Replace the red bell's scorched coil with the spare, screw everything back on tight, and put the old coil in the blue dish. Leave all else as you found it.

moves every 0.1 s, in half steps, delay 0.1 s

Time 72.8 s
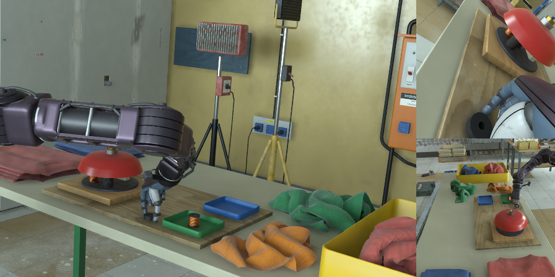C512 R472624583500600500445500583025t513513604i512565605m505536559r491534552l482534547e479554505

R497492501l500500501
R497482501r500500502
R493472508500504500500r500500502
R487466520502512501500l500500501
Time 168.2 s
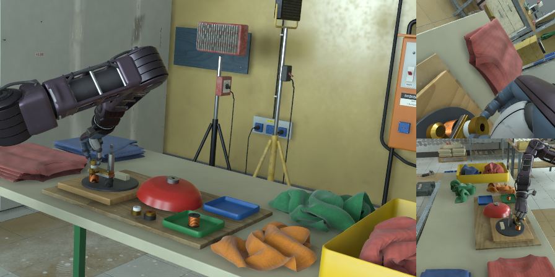C512 R426604635515596522417501555010t514523604i513555605m506537553r492535547l482535542e467535560

R504500497500426500500r499501499
R504500497500410500500
R503500499500392500500e473560554
R500498500500408500500t499512497i503484495
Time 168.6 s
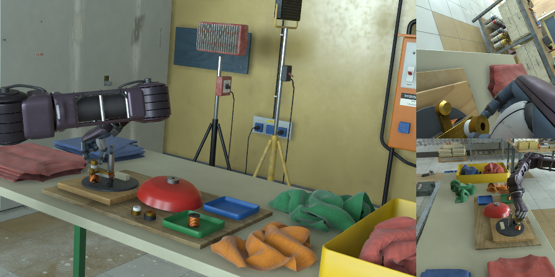C512 R427604635500597526400500497010t514524604i512556606m506538553r491536547l482535542e468552565

R498498499500448500500
hold
R498500499
hold
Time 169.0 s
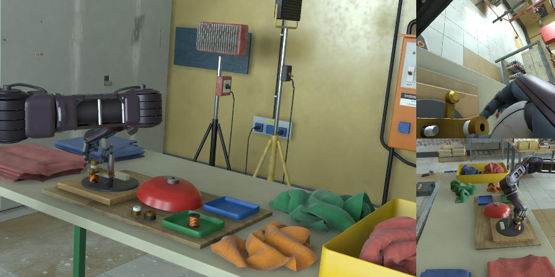C512 R427604635493597525403500474010t513523604i513555605m506538553r491536547l482535542e465554569

R498500499501504498500t500507498i501492498
R498500499501510498500t501500500i500499500
R497500501501534498500t500498500i500502500
R496500500501572498500t500496500i500504500e527470458
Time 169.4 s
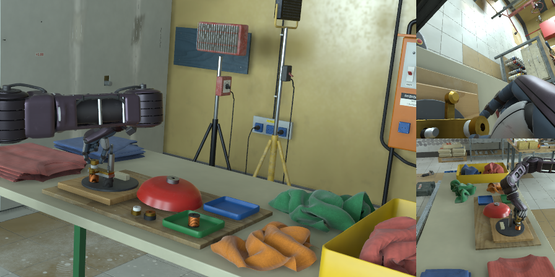C512 R427604635495597526402501480012t513522604i513556606m506538553r491536547l482535542e465554568

R496500500501592498500t500495500i500504500
R494498499500592500500e513432464
R493496501502586501500
R492496502502572501500m500500501r500499501l500500501
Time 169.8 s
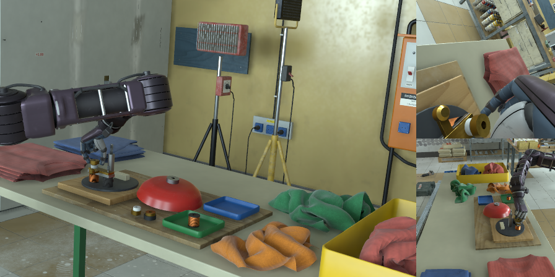C512 R427605635512596523409502540019t513518604i513560606m506538553r491536547l482535542e470545560

R493496501502556501500m500499505l501498502
R496498500501548503500m500500505r500500504l500499503e460428515
R496500498499546502500m500500505r500499504l501498505e479470509
R494502499499554502500m500500505r500499506e511526501
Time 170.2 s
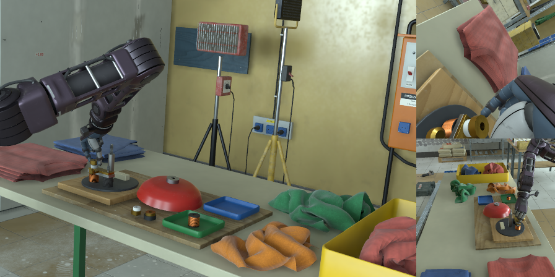C512 R427605635520596518432501573019t513517604i513560606m506537557r491535549l482534545e463527562

R496500503500578500500l500500503e518556509
R501496507503600499500m500500503r500500504l500500502
R498496508503610499500r500500502
R493498508503612499500e440492570
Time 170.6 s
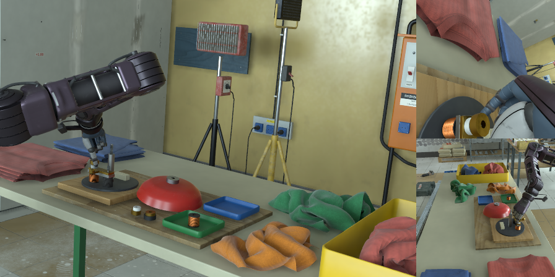C512 R427605635526597504483501598019t513517605i513561606m506537562r491534555l482533549e464534565

R495500504501612498500l501500501e414464576
R498498504501610498500e393448572
R501498503501610498500e380446563
R503498504501610498500e396474553
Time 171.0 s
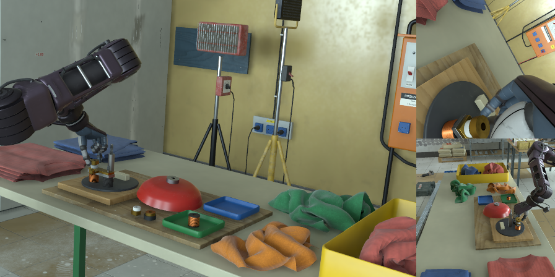C512 R427605635520597483566500575019t513517605i513561606m506537562r491534555l482533550e442526582

R503496504501610498500e405492546
R502498501500598500500e409496537
R497498501500558500500
hold
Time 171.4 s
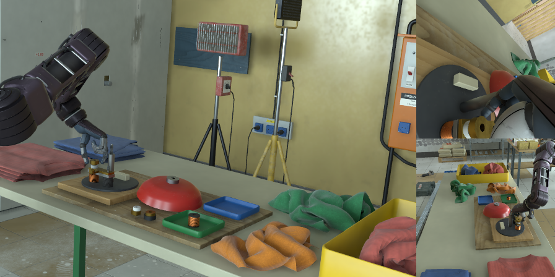C512 R427605636507597475597499523019t513517605i513561606m506537562r491534555l482533550e428525589

hold
R501498498
Rt500505500i500494500
R498498499500498500500
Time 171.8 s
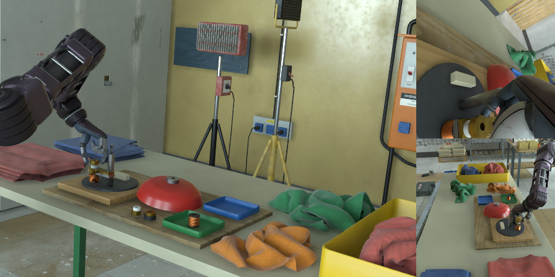C512 R427604635506597475598499520019t513517605i513561606m506537562r491534555l482533550e425525590

R498500499500494500500t500505500i500494500
R498500499500492500500t500505500i500495500
R498500499500490500500t500501500i500497499
R498498499500484500500t500506498i501491497r500500499e519502494
